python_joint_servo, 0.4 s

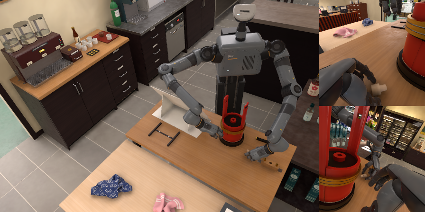R joints 38 79 -52 109 122 -46 -39, 493 -198 152, -20 27 -94, 50 86 14, 48, tips 17 14 123, 26 79 124, 6 79 124, -13 41 67. L joints 49 23 -52 57 94 -65 -30, 558 19 16, -48 -13 -87, -43 90 10, 19, tips 17 -22 124, 26 -71 125, 6 -44 75, -13 -40 67. Torso joints 777. Base. Camera 1499 -364 1361, -73 -11 -68, -4 99 -12
right.servo_j([0.670, 1.372, -0.913, 1.898, 2.136, -0.801, -0.678])
right.gripper.move(0.048)
right.move_thumb(0.017, 0.014, 0.123)
right.move_index(0.026, 0.079, 0.124)
right.move_middle(0.006, 0.079, 0.124)
right.move_ring(-0.013, 0.041, 0.067)
left.servo_j([0.852, 0.398, -0.911, 0.996, 1.644, -1.142, -0.528])
left.gripper.move(0.019)
left.move_thumb(0.017, -0.022, 0.124)
left.move_index(0.026, -0.071, 0.125)
left.move_middle(0.006, -0.044, 0.075)
left.move_ring(-0.013, -0.040, 0.067)
torso.move(0.777)
base.move(0.000, 0.000, 0.000)

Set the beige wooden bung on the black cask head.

right.servo_j([0.670, 1.371, -0.914, 1.897, 2.135, -0.802, -0.677])
left.servo_j([0.810, 0.440, -0.915, 1.087, 1.611, -1.083, -0.406])
left.move_thumb(0.017, -0.022, 0.123)
left.move_index(0.026, -0.070, 0.124)
